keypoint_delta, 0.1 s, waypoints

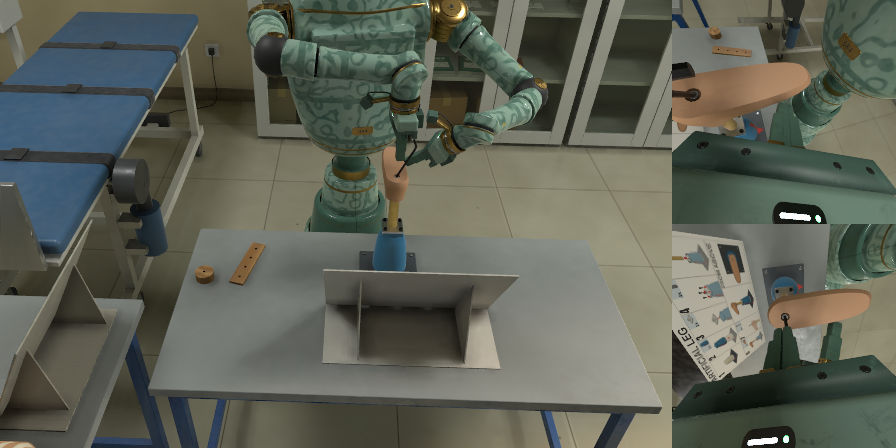R 163 762 1219, 1 100 -1, -9 1 100, 0. L 202 837 1313, -69 64 34, 44 1 90, 0. Base. Camera 1868, 1 62 78, 100 -1 0

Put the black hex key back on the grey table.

R496500501509500477505501522 L500500500503500504499500496 B500500501
